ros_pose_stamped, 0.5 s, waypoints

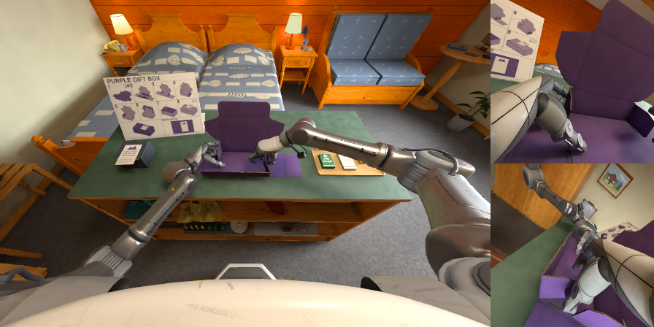R 577 -70 56, 0 17 -98, 3 98 17, 25, tips 15 22 123, 17 78 123, 7 47 80, -10 43 72. L 650 108 34, 25 -82 -51, -96 -15 -23, 65, tips 10 2 135, 15 -111 134, 7 -47 74, -11 -44 66. Base. Head 0 52. Camera 142 -3 630, 61 0 -80, 0 -100 0
right_pose: {position: {x: 0.5774, y: -0.0697, z: 0.0563}, orientation: {x: -0.013, y: -0.996, z: -0.087, w: 0.002}}
right_gripper: {position: 0.0248}
right_thumb: {thumb_x: 0.0149, thumb_y: 0.0215, thumb_z: 0.1225}
right_index: {index_x: 0.0170, index_y: 0.0783, index_z: 0.1234}
right_middle: {middle_x: 0.0067, middle_y: 0.0467, middle_z: 0.0804}
right_ring: {ring_x: -0.0105, ring_y: 0.0434, ring_z: 0.0718}
left_pose: {position: {x: 0.6501, y: 0.1081, z: 0.0341}, orientation: {x: 0.620, y: -0.608, z: 0.434, w: 0.238}}
left_gripper: {position: 0.0649}
left_thumb: {thumb_x: 0.0099, thumb_y: 0.0019, thumb_z: 0.1351}
left_index: {index_x: 0.0148, index_y: -0.1111, index_z: 0.1344}
left_middle: {middle_x: 0.0069, middle_y: -0.0473, middle_z: 0.0740}
left_ring: {ring_x: -0.0108, ring_y: -0.0443, ring_z: 0.0663}
base: {forward: 0.0000, left: 0.0000, turn_left: 0.000}
head: {pan: -0.002, tilt: 0.909}

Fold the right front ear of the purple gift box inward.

right_pose: {position: {x: 0.5452, y: -0.0421, z: 0.0539}, orientation: {x: -0.014, y: -0.996, z: -0.088, w: 0.000}}
right_gripper: {position: 0.0229}
right_thumb: {thumb_x: 0.0149, thumb_y: 0.0231, thumb_z: 0.1225}
right_index: {index_x: 0.0169, index_y: 0.0786, index_z: 0.1231}
right_middle: {middle_x: 0.0067, middle_y: 0.0466, middle_z: 0.0804}
right_ring: {ring_x: -0.0105, ring_y: 0.0435, ring_z: 0.0718}
left_pose: {position: {x: 0.6502, y: 0.1064, z: 0.0231}, orientation: {x: 0.613, y: -0.618, z: 0.439, w: 0.223}}
left_gripper: {position: 0.0630}
left_thumb: {thumb_x: 0.0089, thumb_y: 0.0018, thumb_z: 0.1346}
left_index: {index_x: 0.0158, index_y: -0.1076, index_z: 0.1358}
left_middle: {middle_x: 0.0070, middle_y: -0.0473, middle_z: 0.0733}
left_ring: {ring_x: -0.0108, ring_y: -0.0448, ring_z: 0.0648}
base: {forward: -0.0002, left: 0.0000, turn_left: 0.000}
